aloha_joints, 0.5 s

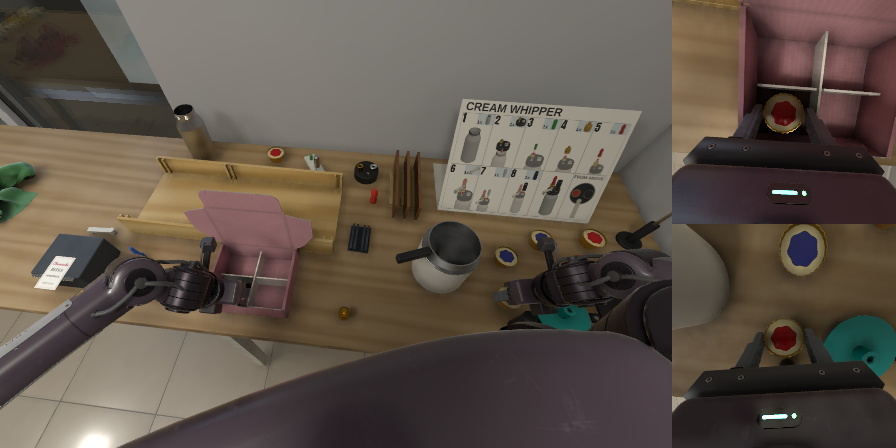R joints 79 114 -129 116 -27 -16 -85, 228 -490 896, 24 -6 -97, -26 -97 0, 57. L joints 37 46 -67 105 -55 -43 -82, 442 128 898, 30 -14 -94, -41 -91 1, 61. Torso joints 870. Base. Head -18 56. Camera 121 -24 1569, 53 -17 -83, -31 -95 0
[0.649, 0.809, -1.168, 1.840, -0.961, -0.743, -1.431, 0.56, 1.371, 1.987, -2.253, 2.020, -0.475, -0.286, -1.490, 0.52, 0.870, 0.000, 0.000, 0.000, -0.315, 0.979]

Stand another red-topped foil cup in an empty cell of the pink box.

[0.705, 0.973, -1.068, 2.009, -1.124, -0.603, -1.405, 0.52, 1.367, 2.185, -1.921, 2.204, -0.826, -0.244, -1.405, 0.50, 0.874, 0.000, 0.000, 0.000, -0.315, 0.979]
